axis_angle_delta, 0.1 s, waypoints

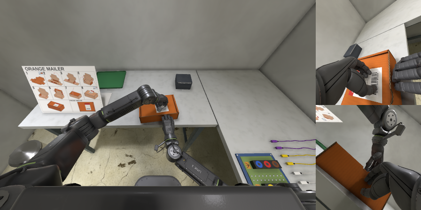R 449 -36 893, 78 10 -61, 61 8 79, 18, tips 12 24 105, 17 54 106, 3 54 106, -10 55 102, -23 57 92. L 518 -28 935, 2 -1 -100, -71 70 -2, 28, tips 13 -19 105, 18 -60 105, 3 -60 105, -10 -60 102, -24 -61 92. Base. Head 0 52. Camera 126 0 1450, 62 0 -78, 0 -100 0

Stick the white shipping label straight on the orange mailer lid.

right position: 0.3 0.1 -0.2; rotation: -0.30 0.95 0.03 0.3; gripper: 1.8; thumb: 0.0 0.1 0.0; index: 0.0 0.1 -0.1; middle: 0.0 0.3 0.1; ring: 0.0 -0.1 0.0; little: 0.0 -0.1 0.0
left position: -1.5 -0.1 -0.5; rotation: 0.21 0.97 0.11 1.1; gripper: 2.9; thumb: 0.0 0.0 0.0; index: 0.0 0.0 0.0; middle: 0.1 0.1 0.1; little: 0.0 0.0 0.0
base: 0.0 0.0 0.0
head: 0.6 -0.4
